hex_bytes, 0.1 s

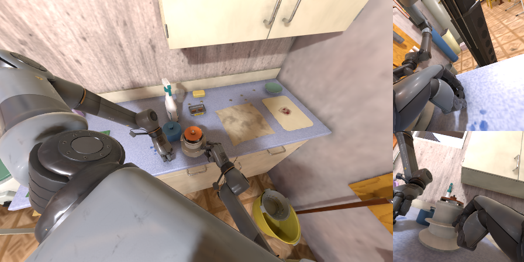R 37 581 317, -58 56 58, -7 -75 65, 0, tips 24 44 81, 24 48 124, 6 44 75, -13 40 67. L -166 628 293, -1 100 0, -62 -1 78, 20, tips 17 -26 124, 25 -61 125, 6 -65 124, -13 -40 64. Base. Head 30 54. Camera 644, 0 81 59, 100 0 0

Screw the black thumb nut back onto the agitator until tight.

800800800800800800FFF8008008008008008008008008008008008007F97F8780800800800F267F482480D8008008008007F380D800800800800800800800800
